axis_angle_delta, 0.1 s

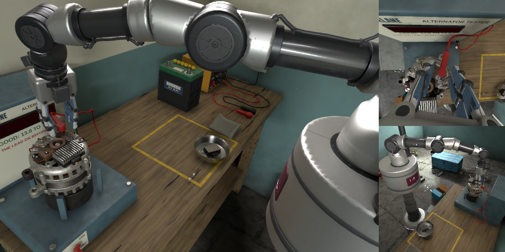R 702 249 301, 19 -9 -98, -25 -97 4, 42. Camera 160 561 723, 38 -72 -58, -83 -54 12

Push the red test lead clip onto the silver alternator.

position: -0.4 0.0 2.0; rotation: 0.61 -0.12 0.79 0.1
